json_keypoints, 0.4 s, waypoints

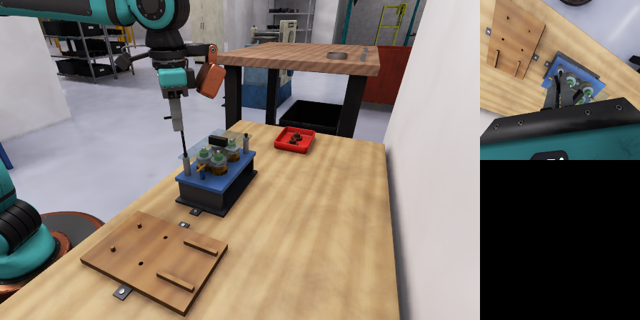R 652 134 208, 1 0 -100, -62 79 0, 4. Camera 952 -309 412, -29 82 -49, 94 33 0
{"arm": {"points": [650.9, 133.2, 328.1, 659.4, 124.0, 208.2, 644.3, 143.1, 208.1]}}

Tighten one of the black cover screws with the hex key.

{"arm": {"points": [650.2, 135.3, 325.5, 653.3, 126.2, 205.4, 647.7, 145.7, 205.5]}}
